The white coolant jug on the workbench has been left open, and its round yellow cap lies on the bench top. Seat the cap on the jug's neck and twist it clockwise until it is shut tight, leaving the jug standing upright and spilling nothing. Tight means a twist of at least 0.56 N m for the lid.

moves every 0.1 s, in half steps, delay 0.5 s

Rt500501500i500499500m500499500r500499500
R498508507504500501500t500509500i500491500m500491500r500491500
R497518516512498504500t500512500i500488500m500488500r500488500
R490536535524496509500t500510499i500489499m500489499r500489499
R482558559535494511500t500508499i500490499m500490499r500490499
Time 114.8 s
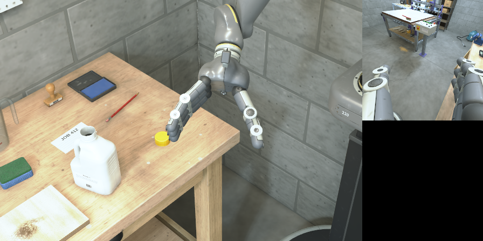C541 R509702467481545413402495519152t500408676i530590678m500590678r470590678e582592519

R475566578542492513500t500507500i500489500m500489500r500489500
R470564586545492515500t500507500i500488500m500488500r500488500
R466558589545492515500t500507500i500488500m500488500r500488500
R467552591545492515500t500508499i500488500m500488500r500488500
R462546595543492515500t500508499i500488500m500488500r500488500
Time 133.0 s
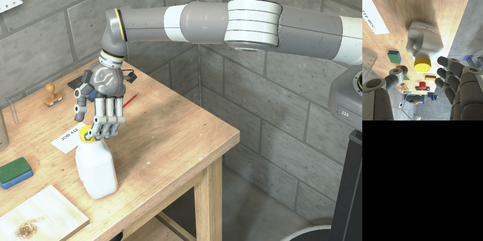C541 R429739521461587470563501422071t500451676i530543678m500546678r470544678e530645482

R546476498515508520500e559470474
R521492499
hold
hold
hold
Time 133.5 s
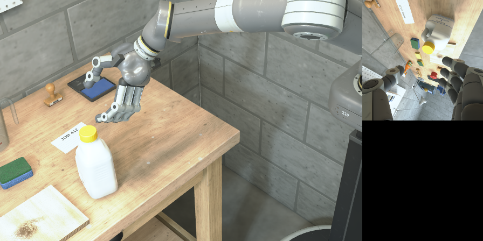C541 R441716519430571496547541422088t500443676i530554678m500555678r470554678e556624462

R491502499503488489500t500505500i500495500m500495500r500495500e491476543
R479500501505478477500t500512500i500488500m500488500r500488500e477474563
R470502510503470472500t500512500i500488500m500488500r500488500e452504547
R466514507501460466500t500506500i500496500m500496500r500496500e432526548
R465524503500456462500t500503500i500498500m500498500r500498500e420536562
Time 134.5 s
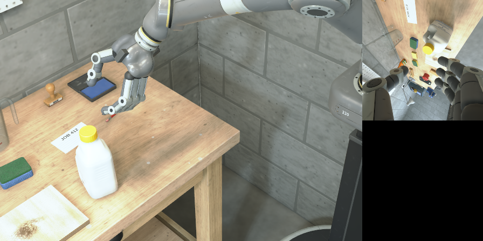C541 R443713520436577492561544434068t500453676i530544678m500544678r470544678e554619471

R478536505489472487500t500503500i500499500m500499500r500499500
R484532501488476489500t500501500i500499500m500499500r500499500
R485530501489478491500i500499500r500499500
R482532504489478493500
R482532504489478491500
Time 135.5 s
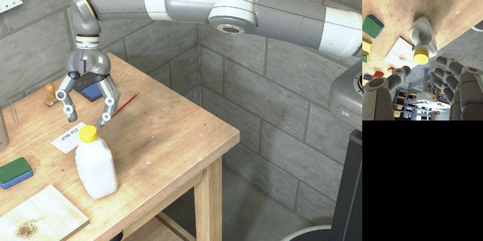C541 R429732521493589455600504492058t500458676i530540678m500540678r470540678e521652510

R500506500t500505500i500494500m500495500r500494500
Rt500505500m500495500
Rt500505500i500495500m500495500r500495500
Rt500500499i500494500m500495500r500494500
R500500500t500499500i500495500m500495500r500494500
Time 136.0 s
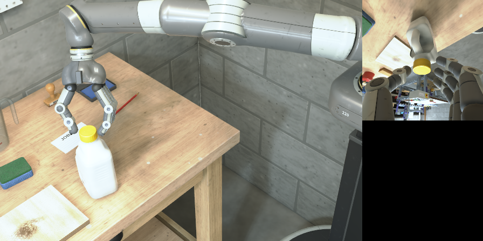C541 R428741521500587451600499500056t500460676i530540678m500539678r470540678e518665519

Ri500495500m500499500r500494500
Ri500495500r500494500
Ri500495500m500501500r500494500
Ri500495500r500494500
Ri500495500r500494500
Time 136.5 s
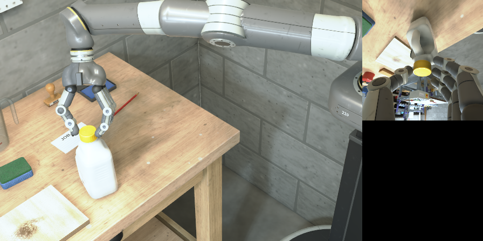C541 R427742521500587451600500500045t500464676i530532678m500533678r470532678e518665519

Ri500495500r500494500
Ri500495500r500494500
Ri500495500r500494500
Ri500495500r500494500
Ri500494500r500494500
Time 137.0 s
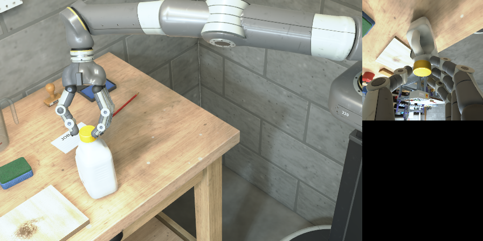C541 R428742521500587451600500500046t500463676i530524678m500533678r470523678e518665519

Ri500494500r500494500
Ri500494500r500494500
Ri500493500
Rt500501500i500496499m500499500r500499500
Rt500504499i500496498m500498499r500499499
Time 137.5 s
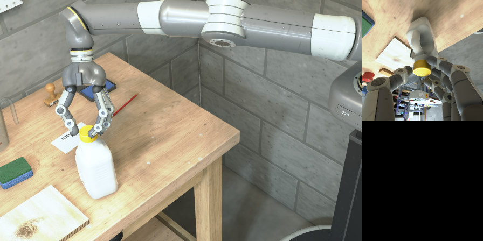C541 R428742521500587451600500500046t500463676i530517678m500533678r470514678e518665519

Rt500507498i500495497m500496499r500498498
hold
Rt500506499r500498500
Rr500499500
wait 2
R500508500t500508498i500493497m500495499r500498499
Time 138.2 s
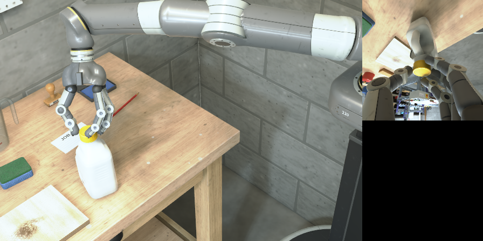C541 R428742521500587451600500499044t500464676i530513679m500531678r470505677e518665519

R502516499t500517495i500489495m500491498r500494497
R502518499t500526491i500484493m500485496r500489494
R502520499t500528490m500485496r500488494
R504528501
R504538501i500485494
R504546501
R506552500
R507554502
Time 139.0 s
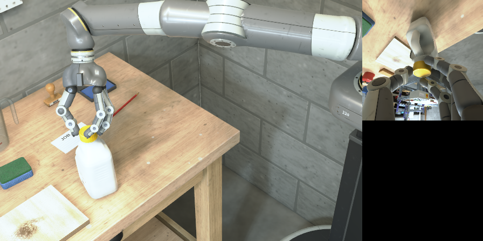C541 R428743521500587451600500499041t500465675i530512678m500530677r470504677e518665519

R507556502503502497500
R509556501503508497500
R511556501503516495500
R511556501504528494500
R513556500504538494500
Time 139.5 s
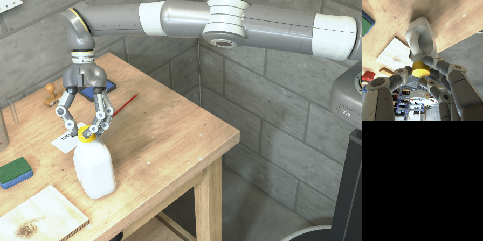C541 R427743521499587450600501499041t500463675i530509676m500527676r470501675e518666519

R514554497502542493500
R511554494502544493500
R508554493502542493500e508490441
R508554493502536493500
R504554494502524493500
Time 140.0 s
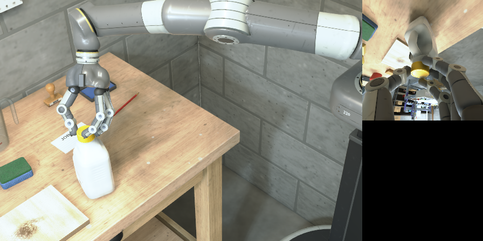C541 R427744521491587451599503487040t500461675i530507674m500525675r470500674e519660514

hold
hold
R501536496t500525494i500494499m500493500r500493498
R501520496t500509499i500498500m500498500r500498500
R500516494t500499500i500500499m500500499r500501500
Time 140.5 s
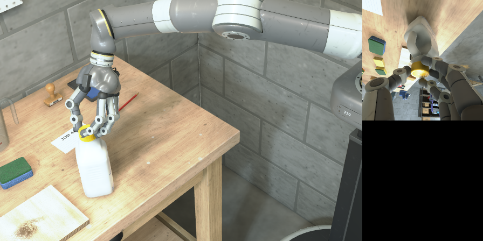C541 R429744521475586456589502454040t500461675i530505674m500525675r470501675e523650501

R500512494501504497500t500497500i500502500m500501500r500502500
R499508496t500497500i500503500m500503500r500504500
R499504496t500497500i500504500m500504500r500506501
R499500496i500504500
R501496497t500497500i500509502m500503501r500510503
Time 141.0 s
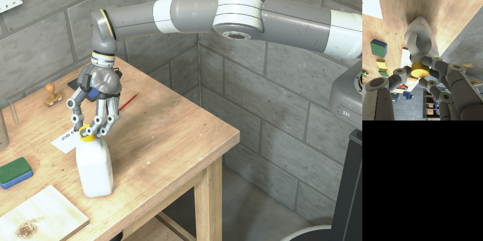C541 R429744521475587457587501451041t500461675i530506675m500526676r470501675e523649500

R501492497t500492500i500529504m500509502r500527504
R499488498t500498501i500531504m500505502
R502476499503500501500t500491500i500527502m500512501r500523502
R504460501506502506500t500484500i500523501m500518501r500529501
R514446497515506520500t500485500i500516501m500517501r500525501
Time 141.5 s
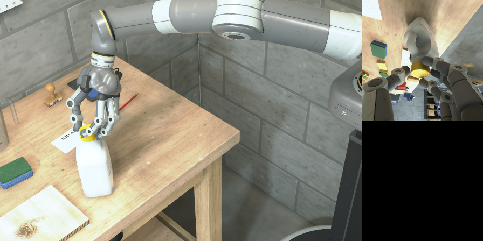C541 R429744521475587458586500450050t500457676i530507673m500530675r470503673e524648499

R523438494523510532500t500492500i500510500r500517500
R529434492528512535500t500500499
R532442496528512535500t500504500
R537452496526512534500t500504500i500501500
R543458496523510532500
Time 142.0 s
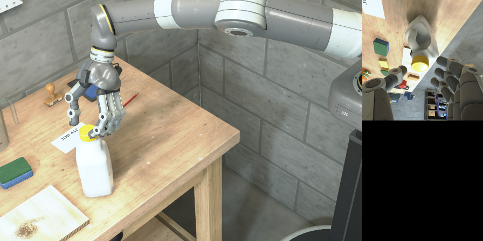C541 R429738521473588460586503449074t500447676i530544678m500544678r470538678e526644497

R544458494523510530500
R542466494522510528500e575454473
R540476495521510525500e562470471
R531486498514506516500e540490468
R512494498e515500482
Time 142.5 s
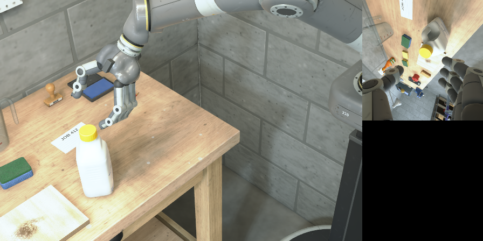C541 R436722520443580484573542446089t500442676i530554678m500554679r470554678e547622478

R500500500501502502500e503502495
hold
R500500500500500500500
hold
hold
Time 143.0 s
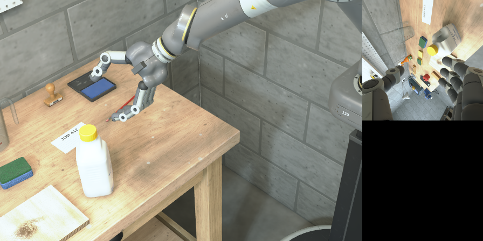C541 R447713519424565502556567451088t500443676i530554678m500554679r470554678e565611469

hold
hold
R500500500
hold
hold
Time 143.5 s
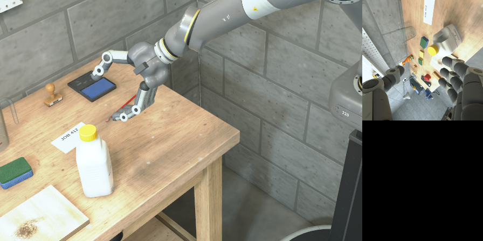C541 R448713519423564503555568451088t500443676i530554678m500554679r470554678e566611469

hold
hold
hold
hold
hold
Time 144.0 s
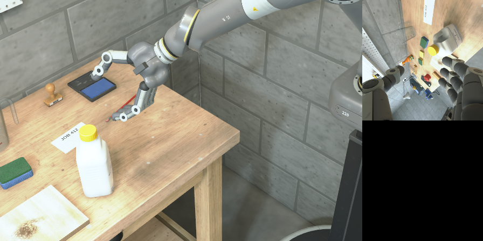C541 R447713519423564503555568451088t500443676i530554678m500554679r470554678e565612469

hold
hold
hold
hold
hold
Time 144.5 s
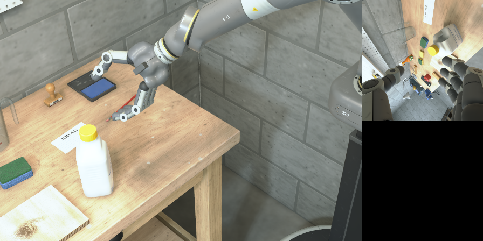C541 R447713519423564503555568451088t500443676i530554678m500554679r470554678e565612469

done
